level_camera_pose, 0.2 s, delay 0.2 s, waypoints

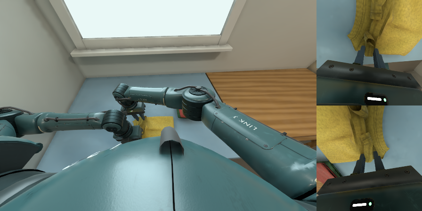R -102 519 314, 23 97 -1, -97 23 2, 25. L -103 517 181, 24 97 0, 97 -24 -2, 25. Base. Head 5 52. Camera 565, 0 79 62, 100 0 0
R474630329523597499403523502025 L474629295524597500597476498025 B500500500 E500500

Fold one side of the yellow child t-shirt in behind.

R475628329523597499403523502033 L475628295524597500597476498033 B499500500
